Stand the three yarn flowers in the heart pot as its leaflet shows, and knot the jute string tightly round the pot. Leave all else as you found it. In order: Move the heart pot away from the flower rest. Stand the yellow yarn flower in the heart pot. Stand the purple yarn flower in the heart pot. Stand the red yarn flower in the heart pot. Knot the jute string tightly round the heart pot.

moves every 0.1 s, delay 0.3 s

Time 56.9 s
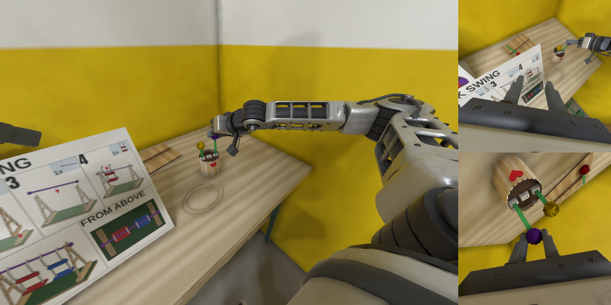C536 R487573374445560558417463458029e586535322 L429528295510571570599500486044e378519209

R500500500499500500500
hold
hold
hold
hold
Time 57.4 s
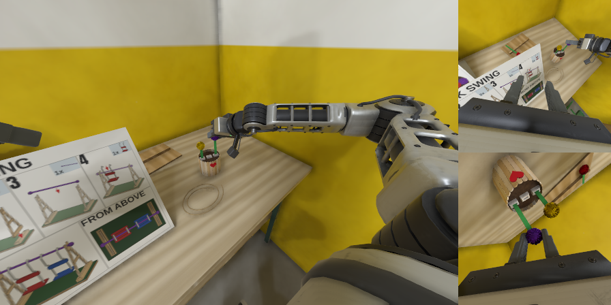C536 R487573374444559559417463458029e586535321 L429528295510571570599500486044e378519210

hold
R500501500
R500503500
R500505500
R500508500
R500510500
R500500500
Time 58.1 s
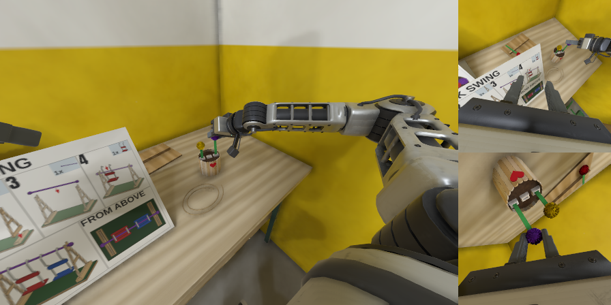C536 R487573374444559558417463458029e586535321 L429527295510571570599500486044e378519210

hold
hold
hold
hold
hold
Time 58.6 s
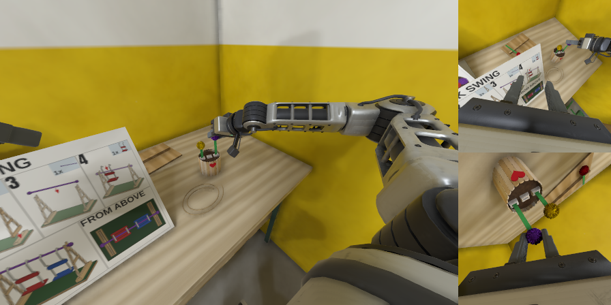C536 R487573374444559558417463458029e586535321 L429528295510571570599500486044e378519209

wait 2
R500500500500502500500
R500499500
R501498500500502500500
R501498500500502500500
R500498501500502500500
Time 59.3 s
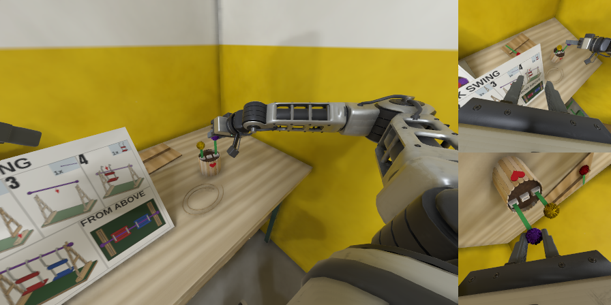C536 R487573374445559559417463459029e586535321 L429528295510571570599500486044e378519209

hold
R500499500
hold
hold
R500501500
